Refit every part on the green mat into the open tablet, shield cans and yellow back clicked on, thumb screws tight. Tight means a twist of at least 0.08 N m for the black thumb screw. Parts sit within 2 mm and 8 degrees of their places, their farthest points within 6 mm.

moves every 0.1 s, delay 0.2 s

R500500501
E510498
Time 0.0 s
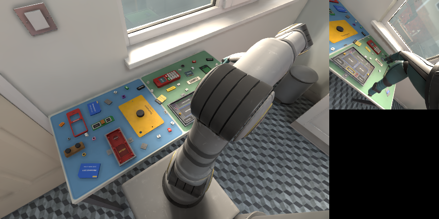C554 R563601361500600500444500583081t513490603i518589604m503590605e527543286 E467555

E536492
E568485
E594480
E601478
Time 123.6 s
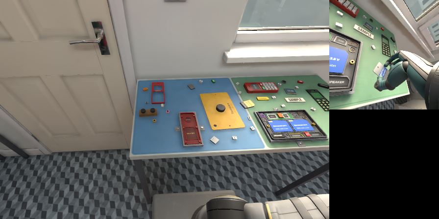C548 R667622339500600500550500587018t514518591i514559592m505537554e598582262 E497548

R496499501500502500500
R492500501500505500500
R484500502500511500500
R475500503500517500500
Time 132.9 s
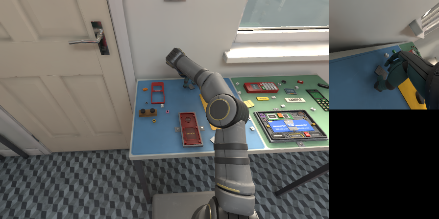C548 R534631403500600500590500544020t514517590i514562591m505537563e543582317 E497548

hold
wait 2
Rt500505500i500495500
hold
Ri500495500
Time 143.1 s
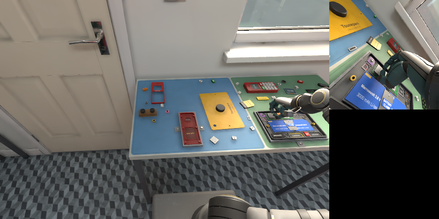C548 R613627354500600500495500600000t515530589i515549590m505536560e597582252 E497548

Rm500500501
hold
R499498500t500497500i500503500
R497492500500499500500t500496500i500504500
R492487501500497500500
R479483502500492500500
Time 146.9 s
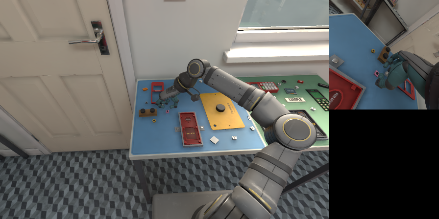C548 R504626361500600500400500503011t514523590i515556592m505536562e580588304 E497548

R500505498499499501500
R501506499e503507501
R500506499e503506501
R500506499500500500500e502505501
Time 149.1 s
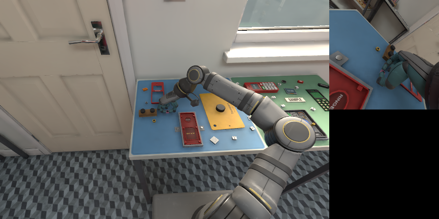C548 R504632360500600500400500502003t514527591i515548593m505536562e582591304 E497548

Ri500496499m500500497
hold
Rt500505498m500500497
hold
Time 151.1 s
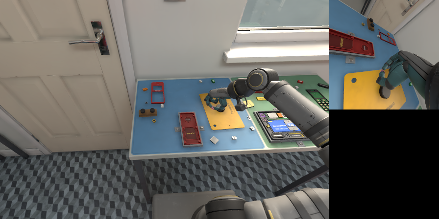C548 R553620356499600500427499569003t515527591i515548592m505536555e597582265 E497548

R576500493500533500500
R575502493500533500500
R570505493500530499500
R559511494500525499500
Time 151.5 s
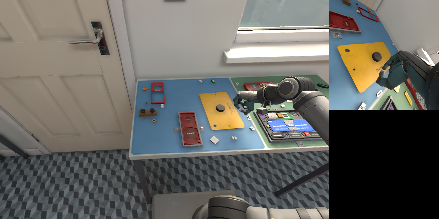C548 R579620353499600500459500591003t515527591i515548592m505536555e596580253 E497548

R545515496500519499500
R527516498500512500500
R513514499
hold
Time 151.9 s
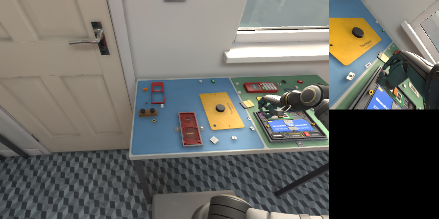C548 R600623351500600501488499599003t515527591i515548592m505536555e594578248 E497548

hold
hold
hold
hold
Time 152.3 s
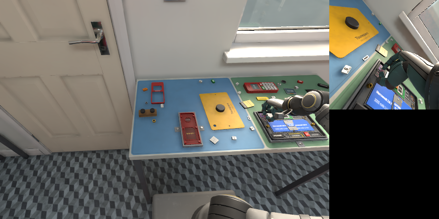C548 R603626351500600501494499600003t515527591i515548592m505536555e594578248 E497548

R500500501
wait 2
R499503501
R499506501
R499507501499500499500
R499507501e502504501
R500506501e502504500
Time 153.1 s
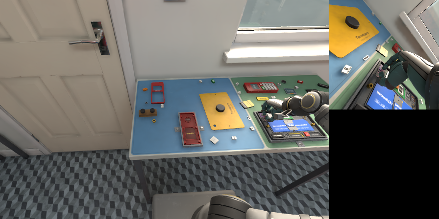C548 R603627351500600500494500600003t515527591i515548592m505536555e594578248 E497548

R500505500500500500500
hold
R499502500
R499502500
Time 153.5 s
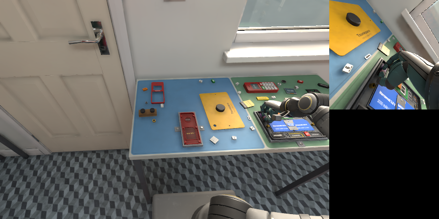C548 R603629351501600500494500600003t515527591i515548592m505536555e594579248 E497548

R499502499
R498502498
hold
hold
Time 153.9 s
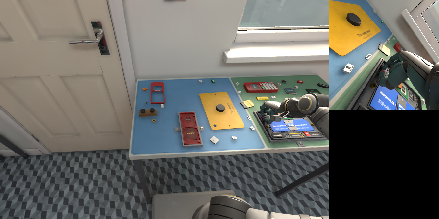C548 R603629351500600500494500600003t515526591i515548592m505536555e594579248 E497548

hold
R500500501
hold
hold
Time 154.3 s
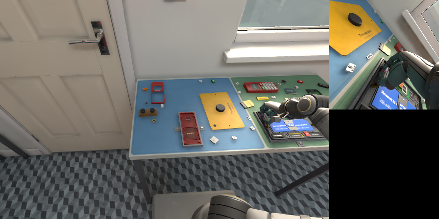C548 R602630350500600500494500600003t515526591i515548592m505536555e594579247 E497548

Rt501504498i501497499m500501499
R500500501t500501500i500499500m500501500
Rt500499500i500501500m500499500
R500500501t500498500m500499501
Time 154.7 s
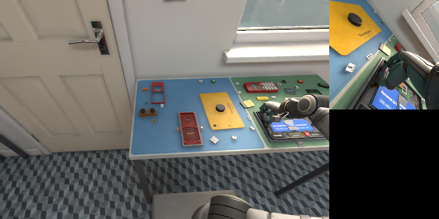C548 R602630350500600500494500600003t515526591i516548592m505537554e594579247 E497548

Rt500497500i500503500
hold
Rt500499500
Rt500501500i499502500
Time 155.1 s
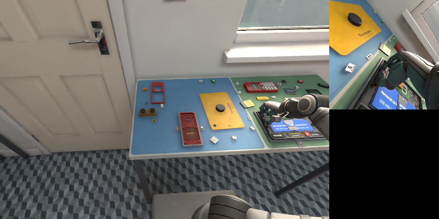C548 R602630350500600500494500600005t515525591i516549592m505536555e594579247 E497548

hold
R500499501
R500498501
R500495501
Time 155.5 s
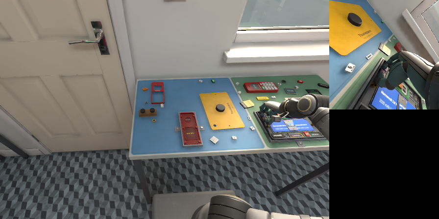C548 R602630350500600500494500600006t514524591i515551591m505536555e594579247 E497548

R499492502
R494485505500502500500i500502500m500500503
R486480511500504500500t500501499i500501500m500500505
R472480519500507500500m500500505
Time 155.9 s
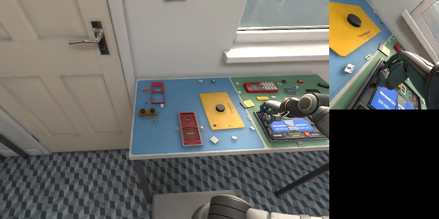C548 R602628350500600500494500600007t514525591i515551591m505536555e594578247 E497548

R458484527500509500500m500501504
R446490533500511500500t500501500
R438494534500512500500
R434498531500513500500m500500501e462465534
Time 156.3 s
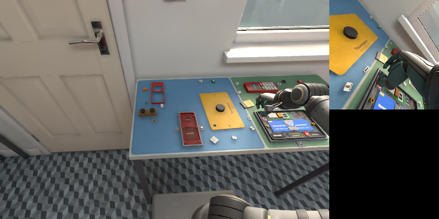C548 R595622356500600500500500600006t514525590i515553591m505536561e590571252 E497548

R431499527500513500500
R429500521501512500500
R428500516501511501500
R427500509501511501500
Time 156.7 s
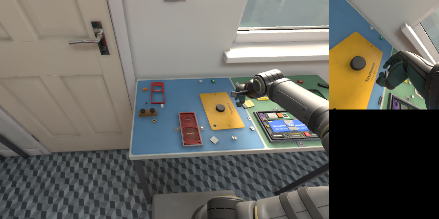C548 R573621366501600499515501599006t515526590i515553591m505537562e578560263 E497548

R426499505500511501500e450484516
R426499498500511500500e452488512
R426499493500511500500e458492509
R428499486500511500500e464494506
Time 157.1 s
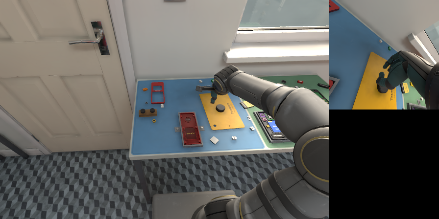C548 R549621370500600500528500596006t515526590i515553591m505537562e560552271 E497548

R429500482500511500500e473497507
R431500476500511501500e481500508
R433500472500512501500e487502512
R436500468500512500500e490504516
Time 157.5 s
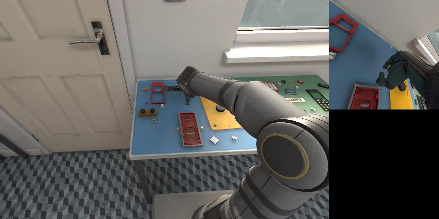C548 R524621366501600500540500592006t515526590i515553591m505537562e547549273 E497548

R440502466500512500500e490505521
R450507468500510500500e491507522
R461511474500508500500e492507522
R476513483500506500500
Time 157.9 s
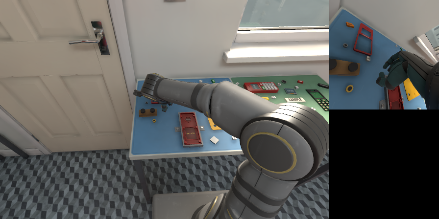C548 R503621356500600500552500585006t515526590i515553591m505537562e543550278 E497548

R487513491
hold
hold
hold
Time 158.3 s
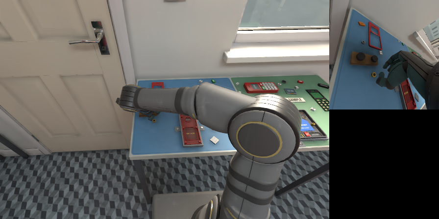C548 R492625349501600500559500581006t515526590i515553591m505537562e541552284 E497548

R501500500
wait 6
R501501500t500496500i500504500
R501503501
R500504501500500501500
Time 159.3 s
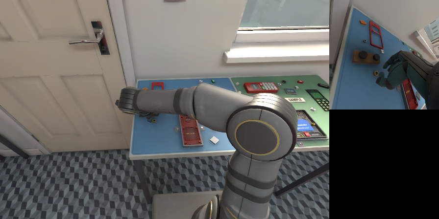C548 R492626348500600500559500581006t515526590i515553591m505537562e540553285 E497548

R499505501
R499505501
R499506501
R500506501
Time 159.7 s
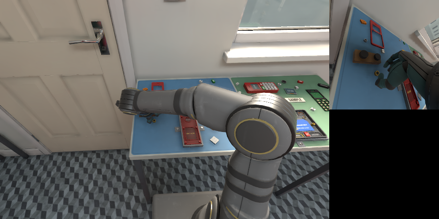C548 R492627348500600500559500581012t514522590i515556592m505537562e540553286 E497548

R500506501
R500506501
R500506500
R501505500
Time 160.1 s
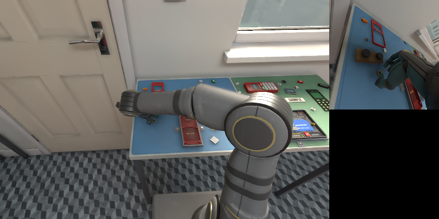C548 R491630349500600500559500581012t515522590i515557592m505537562e540554287 E497548

R501505500
R501504500
hold
hold
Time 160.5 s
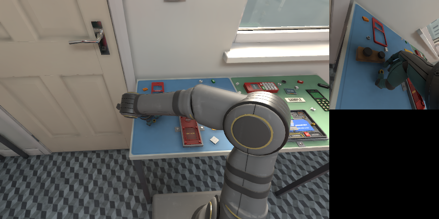C548 R491631349500600500559500581012t515522590i515557592m505537562e540554288 E497548

hold
Rt500503500i500497500
Rt500505500i500495500
Ri500495500
Ri500495500
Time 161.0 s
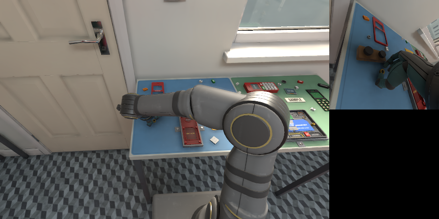C548 R491632349500600500559500581010t515524590i515555592m505537562e540554288 E497548

Ri500495500
Rt500501500i501495500
Rt500498500i500499500
Rt500501498i500498498m500500499
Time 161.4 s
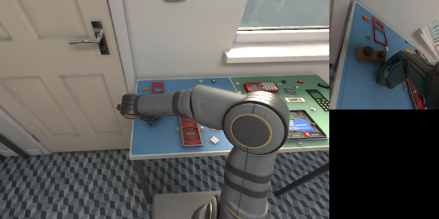C548 R491632349500600500559500581004t515527591i515549592m505537562e540554288 E497548

Rt500503498m500500497
Rt501505498i501496498
Rt501504499m500500497
Rt500503500i500498500m500500497
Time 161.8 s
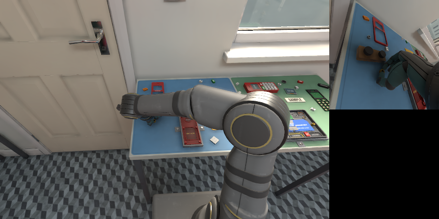C548 R491632349500600500559500581004t514526590i515548591m506537560e540554288 E497548

hold
Rt501502499
hold
R501498501t501503499
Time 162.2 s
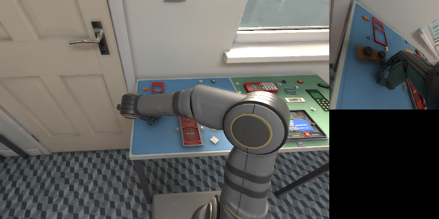C548 R491632349500600500559500581003t514527591i515548592m506537557e540554288 E497548

R501494501t500502499
R505487503
R511478506500498500500t500503499i500497499
R524474512500497500500e508490475
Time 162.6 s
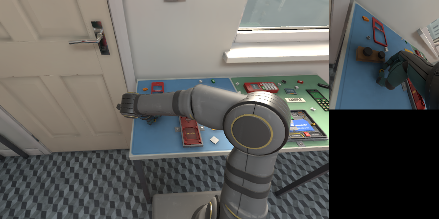C548 R491631349500600500559500581003t515527590i515548592m506537557e540554288 E497548

R539474519500494500500e508488467
R554479525500493500500e504488462
R563485528500491500500
R569492528500491500500
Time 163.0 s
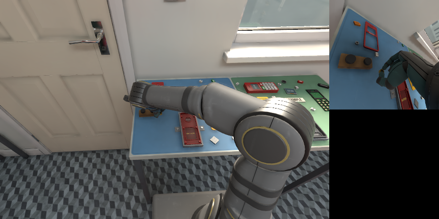C548 R500623353499600500555501583003t515527590i515548592m506537557e542551281 E497548

R572496528500491499500
R574498525500492499500i501497498
R575498523501492499500t501504498i501496498
R576499519501492500500t501505498m500500499
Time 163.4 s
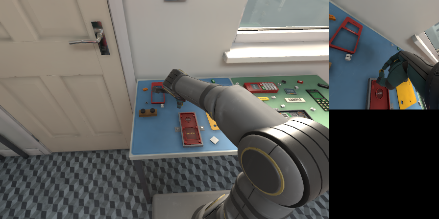C548 R522620362499600499546501589003t515527590i515548592m506537557e540548269 E497548

R576499516501492500500i501495498m500501498
R576500513500492500500
R577500509500492499500
R577501506500492499500m500500499
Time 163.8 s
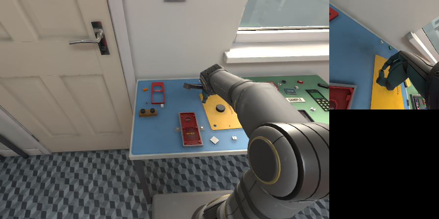C548 R547620369499600500538500593003t515527590i516548592m506537555e543548269 E497548

R577500502500492499500
R577500499500492500500
R577500496500492500500
R577501492500492500500
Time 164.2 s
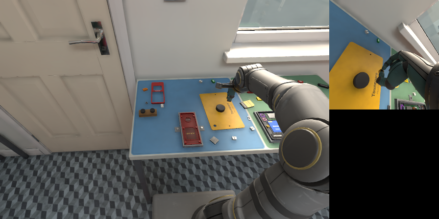C548 R573620371500600500529500596003t515527591i516548592m506538554e556551271 E497548

R576500489500491499500e551527490
R575500486500491499500
R575500483500491499500
R574500480501490500500
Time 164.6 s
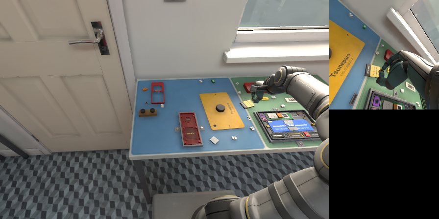C548 R598620369500600499520501598003t515527591i516548592m506538554e573557269 E497548

R573501478500490500500
R571501476500489500500
R569503476500489499500
R562508477500490499500
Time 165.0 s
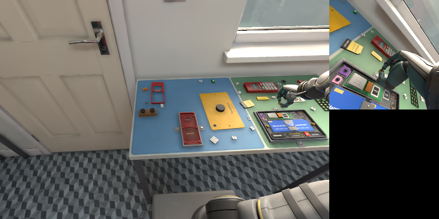C548 R623620362499600500508500600003t515527590i516548592m506537554e587568266 E497548

R550514481500491499500
R535517486500494500500
R519516493500496500500
R509512497
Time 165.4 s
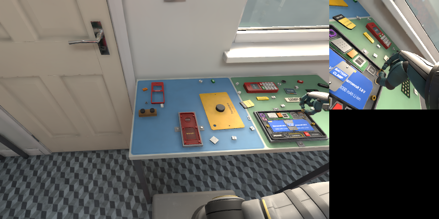C548 R643623355500600500496500600003t515527590i516548592m506537554e596581269 E497548

Rt500503499i500496498
Ri500497498m500500501
Rm500499502
Rt501503499
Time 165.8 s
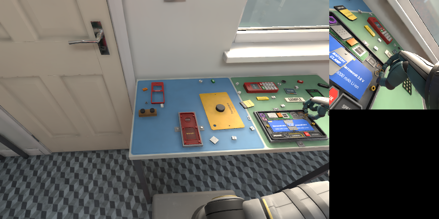C548 R647627353500600500494500600004t515527591i515548592m506537554e598585271 E497548

Rm500500502
hold
R499500500
R499501500
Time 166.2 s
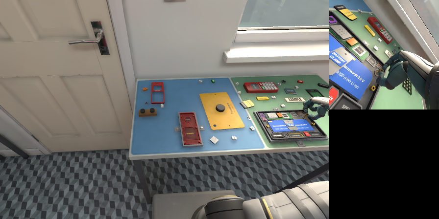C548 R647627353500600500494500600003t515526591i515548592m506537557e598585271 E497548

R499503501
R499505501500500499500
R499506501
R499506501
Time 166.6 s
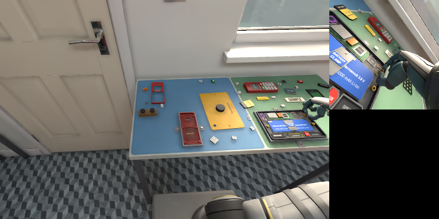C548 R647627354500600500494500600003t516526591i515548592m506537557e598585270 E497548

R499505501
hold
R499502500
R499502499
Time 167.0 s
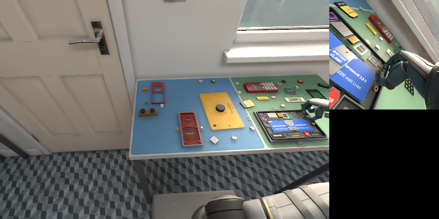C548 R646629354501600500494500600004t516526591i515548592m506537557e598585270 E497548

R499502499
R498501499
R498500499
R497500499
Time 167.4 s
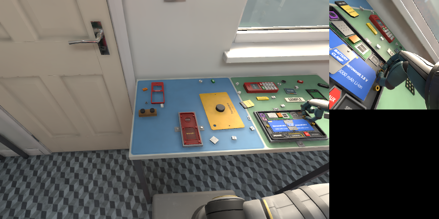C548 R646630353501600500494500600004t515526591i515548592m506537557e598585269 E497548

hold
R499500500
R501500501
hold
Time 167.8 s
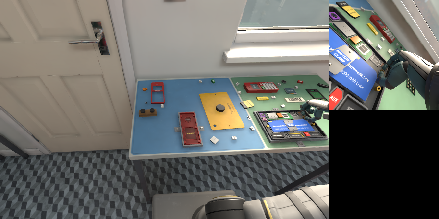C548 R646630353500600500494500600004t515526591i515548592m506537557e598585268 E497548

hold
hold
Rt499503499i500498499
Rt500501500i500499500
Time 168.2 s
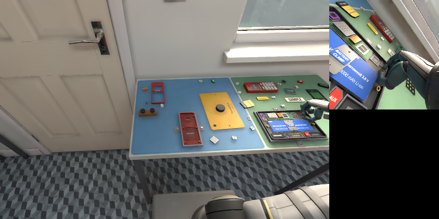C548 R646630353501600500494500600004t516526591i515548592m506537557e598585269 E497548

R500499501t500499500i500501500
Rt500498500i500502500
Rt500497500i500503500
Rt500499500i500504500m500500502
Rt499501500i499503500m500499504
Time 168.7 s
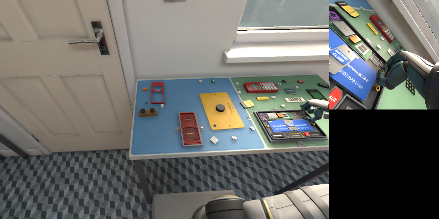C548 R646630353501600500494500600005t516526591i515549592m506537557e598585269 E497548

hold
Rm500500503
R500499500
R500498500
